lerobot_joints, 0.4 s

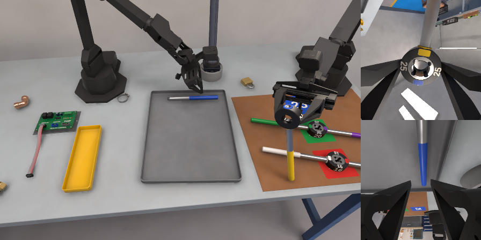R joints 72 6 119 15 29 -29, 165 -56 68, 2 46 -89, -100 0 -2, 33. L joints 42 6 126 3 -43 -17, 453 132 219, 77 -64 1, 61 75 25, 59. Camera 839 -132 647, -67 -1 -75, 2 100 -2
{"right_j1.pos": 72.4, "right_j2.pos": 5.8, "right_j3.pos": 119.0, "right_j4.pos": 14.6, "right_j5.pos": 29.4, "right_j6.pos": -29.0, "right_grip.pos": 50, "left_j1.pos": 41.6, "left_j2.pos": 6.3, "left_j3.pos": 125.9, "left_j4.pos": 3.1, "left_j5.pos": -42.6, "left_j6.pos": -16.9, "left_grip.pos": 90}

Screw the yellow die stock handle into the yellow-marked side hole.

{"right_j1.pos": 72.4, "right_j2.pos": 5.8, "right_j3.pos": 119.1, "right_j4.pos": 14.6, "right_j5.pos": 29.4, "right_j6.pos": -29.0, "right_grip.pos": 50, "left_j1.pos": 49.4, "left_j2.pos": 10.0, "left_j3.pos": 126.4, "left_j4.pos": 14.4, "left_j5.pos": -47.6, "left_j6.pos": -36.5, "left_grip.pos": 75}
